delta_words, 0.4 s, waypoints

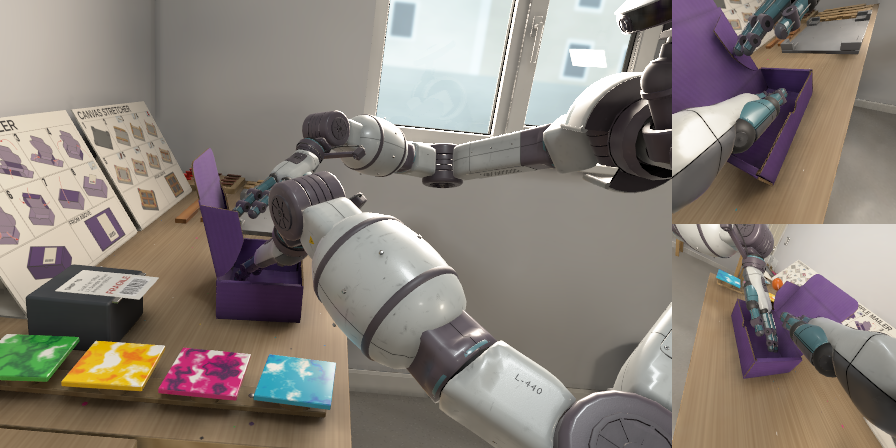R -81 304 974, -12 98 -18, -54 -21 -82, 35, tips 73 128 92, 38 177 119, 9 189 126. L -34 383 777, 26 95 15, 72 -8 -69, 35, tips 72 -128 92, 38 -177 120, 6 -190 125. Base. Camera 1227, 3 28 96, 99 -10 0

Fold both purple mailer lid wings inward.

R left 21 down 4 near 3 tipaway 0 open 1t500500500i500500500m498502498 L right 4 down 21 near 5 tipnear 5 ccw 1 tipright 7 close 15t500500500m487534525 B500500500
